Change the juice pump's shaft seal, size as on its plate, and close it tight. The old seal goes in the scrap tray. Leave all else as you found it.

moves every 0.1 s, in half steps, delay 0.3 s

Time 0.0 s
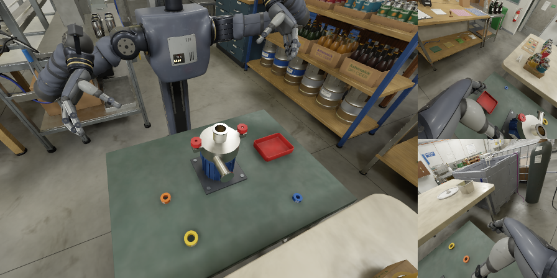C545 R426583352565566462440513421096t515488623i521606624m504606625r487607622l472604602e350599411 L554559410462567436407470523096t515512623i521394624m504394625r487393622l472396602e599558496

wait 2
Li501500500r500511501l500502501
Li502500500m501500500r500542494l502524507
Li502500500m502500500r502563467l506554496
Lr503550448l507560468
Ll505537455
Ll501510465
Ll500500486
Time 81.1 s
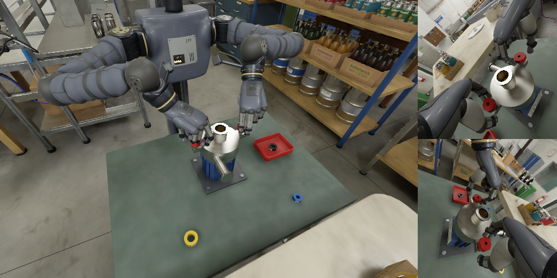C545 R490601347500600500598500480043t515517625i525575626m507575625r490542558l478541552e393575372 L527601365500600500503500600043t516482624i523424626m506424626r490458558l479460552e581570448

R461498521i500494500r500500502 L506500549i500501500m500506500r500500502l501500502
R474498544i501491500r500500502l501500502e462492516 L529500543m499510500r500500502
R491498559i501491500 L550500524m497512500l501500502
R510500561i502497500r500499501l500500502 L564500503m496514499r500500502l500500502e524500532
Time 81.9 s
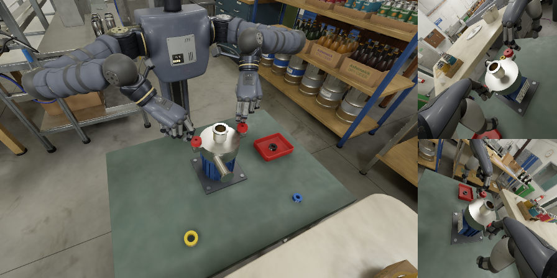C545 R478600354501600499598499479045t515515625i523575625m506575625r490541565l479539559e380574378 L529600377501600499504501600045t515485624i524423625m507426624r490459566l479461559e587570455

R530506458m499510502 L469504458i502490502
R508504444m499508501 L449502474i503488501
R486502447m498503500 L431502493i503490501
R472498458m500498500e502502499 L436498512i503499500e484492480
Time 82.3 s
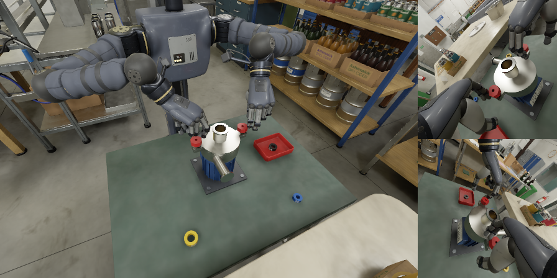C545 R488601355500600500598500481047t515515625i524577625m508577626r490540566l478540559e388574374 L534601369500600500502500600044t515484624i521428625m506424625r490459566l479461560e586571454

R463498477m500496500 L462496533i500503500e500490500
R456498496i499493500 L486498548i499505499
R461498521i499491500 L509498549m500507499
R474498544i500490500 L529498543m498510499
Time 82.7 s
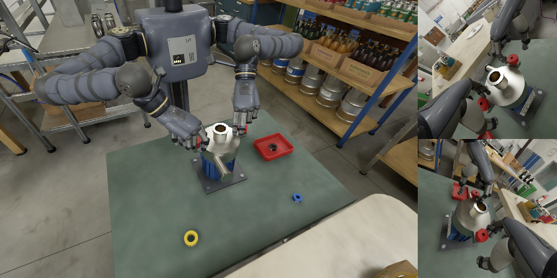C545 R485602344500600500598500480052t515515625i524584626m506581626r490540566l478540559e390575373 L522602368500600500503500600052t515484624i525417626m506418626r490459566l479461560e581570447

R490500557i501493499m500499499 L549500523i500501500m497511498
R510500558i502498499 L566500502m497509498
R532502544i501502500 L567506482
R548506528i501504501m502505501 L550508467m498498501
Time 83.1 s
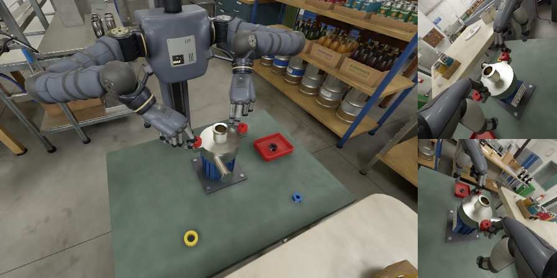C545 R477602348501600500598499479046t515515625i522575625m506578626r490540566l478540559e382575376 L522601377500600500505500600048t515485624i523422625m509422625r490459566l479461560e585570452

R551510504m502509503 L522504454m499496502
R545510482i500502500m501512503 L496504447i500492501m500495501
R528508459m500513503 L470504455i501489502
R509504446m499509501e523496492 L448504472i503487502
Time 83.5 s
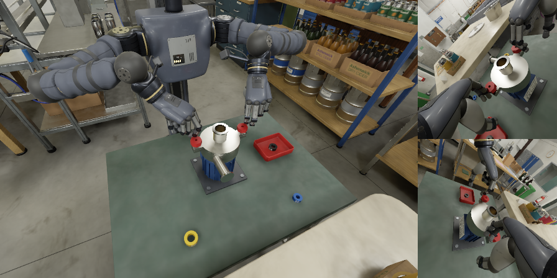C545 R483601357501600499598499480042t515515625i524577625m507569623r490540566l478540559e383575376 L534601374500600500503500600042t515485624i523429624m506427624r490459566l479461560e588571457

R486500447m499502500e508496497 L433502494i503490501
R472496458m499496499e494494502 L438498512i503498500
R462498475 L462496533i500503500
R456498496i499493500m500496500 L485498546i500505500m501505500e513494516
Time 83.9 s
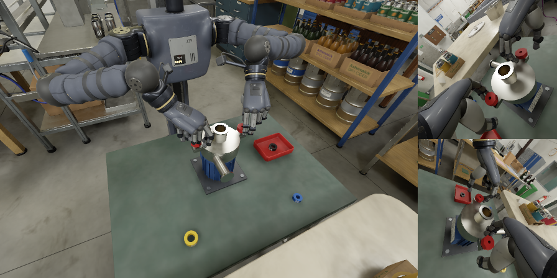C545 R489602348500600500598500480050t515515625i524578625m507583626r490540566l478540559e391575373 L528602366500600500502500600050t515484624i523417626m506422625r490459566l479461560e583571450

R461500521i499491500m500498500 L509498549m500508499e527494533
R471500543i500490500 L530498545m499511499
R490498557i501492500 L550500524m498511498
R510498558i502497500 L566500502m497509499
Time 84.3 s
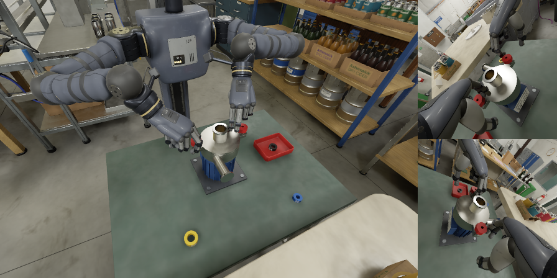C545 R480602343500600500598500479050t515515625i523582626m506578626r490540566l478540559e387575375 L521602372500600500504500600052t515485624i524420626m508415626r490459566l479461560e582570448

R532502544i501502500 L564506481
R545508528i500504500m502504501 L547508466m498499501
R549510505m501509502 L522504454i499496500m499496501
R547510480i500502500m501512503 L498504446i500491500m500495501
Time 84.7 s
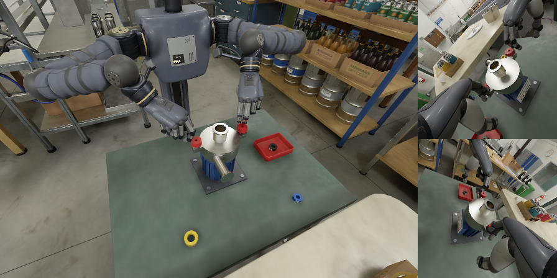C545 R478601354501600499598499479043t515515625i524573625m505573624r490540566l478540559e380575377 L529601377500600499504501600044t515485624i524424626m507428624r490459566l479461560e587570456

R530508458m500512502 L472504454i501487500
R509504448m499509501 L451504470i502484501
R498500465m499501500 L450502483i502488501
R499498488m499497500 L474496491i502497501
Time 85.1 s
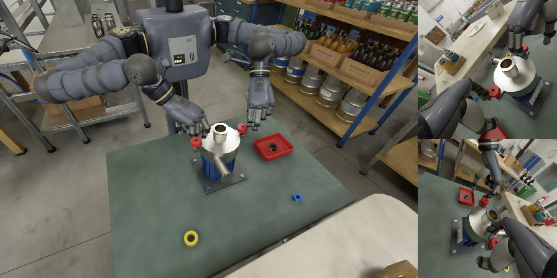C545 R489602355500600500598500480047t515515625i524577625m507578626r490540566l478540559e388575374 L534602369500600500502500600043t515484624i521430624m506423625r490459566l479461560e586571454

R506496501m500495500 Li501503500
R509498503 L510500501i500506500
hold
Rm500500499 Li500503500
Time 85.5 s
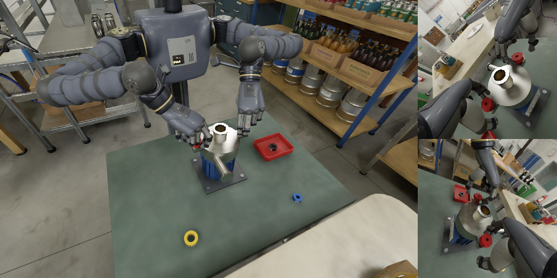C545 R488602348500600500598500480049t515515625i524579626m506580626r490540566l478540559e392576373 L526602365501600500503500600051t515485624i524416626m506422626r490459566l479461560e581571448

Rm500500499
L498498501
hold
L500498500
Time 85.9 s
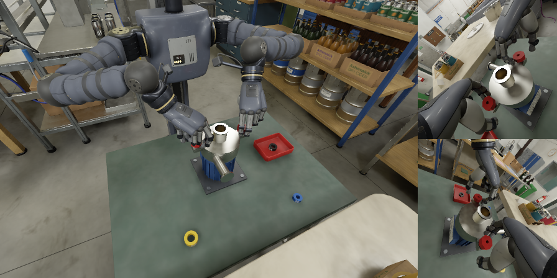C545 R489602348500600500598500480048t515515625i524578626m506578625r490540566l478540559e392576373 L527602365500600500503500600048t515485624i524422625m506422626r490459566l479461560e582571448

hold
L498498501
R500500500
hold
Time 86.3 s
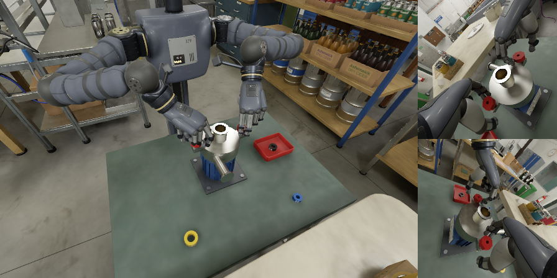C545 R489602348500600500598500480048t515515625i524578626m506578625r490540566l478540559e392576373 L527602365500600500503500600048t515485624i524422625m506422626r490459566l479461560e581571448

R493500490500498500500 L489500505500496500500e499494498
R482500473500492500500 L469502511500488500500e491486489
R469500468500488500500 L460502519500482500500e488492486
R457500476500488500500 L463502532500480500500e491498489
R455498494500488500500i499495500 L476502540500478500500m500506499e499496498
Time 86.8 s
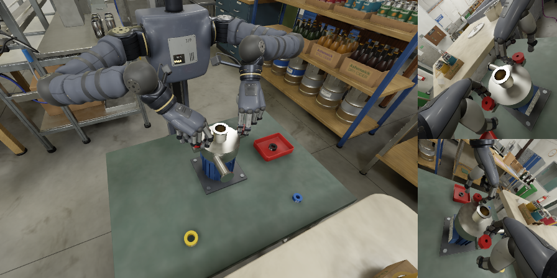C545 R489602347500600500598500481048t515515625i524578626m506578625r490540566l478540559e392575373 L526602366500600500500500600048t515485624i524422625m506421626r490459566l479461560e581570448

R460500519500488500500i499492499 L491502544502478499500m500509498e501496502
R472498538498488501500i500493499 L511500541503478501500m499511498e509496511
R486500551501486502500i502495499 L529500529503478501500m498509498e512494514
R503500548501486502500 L542502515502476499500m498506499
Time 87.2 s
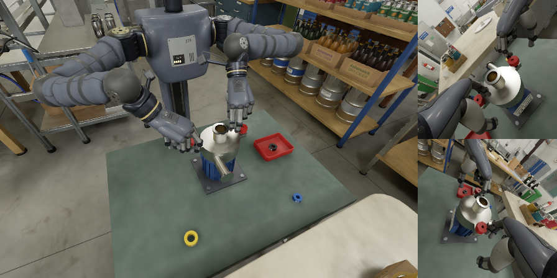C545 R480602342500600500599500490049t515515625i522582626m506578625r490540566l478540559e388576374 L519602372500600499486501599051t515485624i524422625m508416626r490459566l479461560e579569446

R520504544501484502500i501502501 L545504503502476499500m498502500
R537506533501484502500m502507502e522494490 L542506491501478502500m499499501
R548508514501486502500i500502501m502509503e538498484 L538506477501478502500m500496501
R548508489501486502500i500501500m501511503e550504481 L529506476502478499500i500494501m500495501
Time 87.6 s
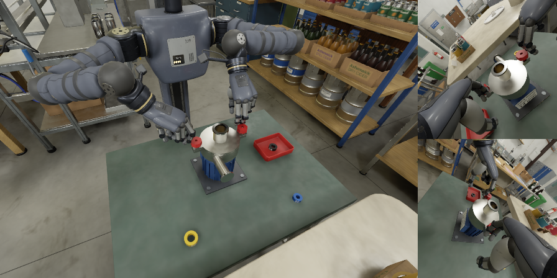C545 R477601351501600500600499498043t515515625i523575625m505571623r490540566l478540559e383577376 L524601377501600499470501595045t515485624i524422625m506428624r490459566l479461560e581567448

R541508468501488502500m500511502e547502483 L520506487502478499500i500490501
R528504452500488500500m499508501 L510506486501478502500i501489501
R513502448500488500500 L502502474500478500500i500497500
R498498453500488500500m499497500 L493496464500480500500i500501500m501500500
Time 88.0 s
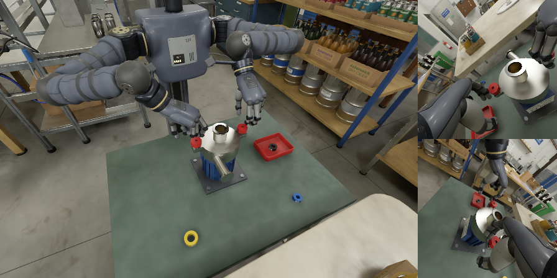C545 R486602353500600500600500510047t515515625i524578626m508578626r490540566l478540559e390577374 L530602374500600500455501590045t515484624i523426625m506423625r490459566l479461560e581567448

R481498457498490501500m499495499 L480498463500480500500
R470500470498488501500i499496500 L478500467500480500500i500502500
R458502485500488500500i499492499 L482500473501478497500
R454502507500488500500i500490500 L489500483501484497500
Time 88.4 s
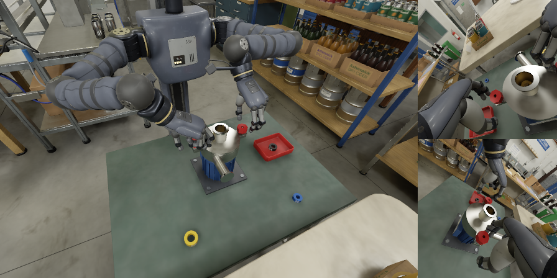C545 R488602343500600501598500519052t515515625i525583626m507582626r490540566l478540559e398577371 L530602368499600500442500581048t515485624i524421626m506422625r490459566l479461560e577567443

R462500530500488500500i501492500
R475498546500486500500i502495500 L499498503498498501500
R489500548498486501500
R507504546501484502500i501502500
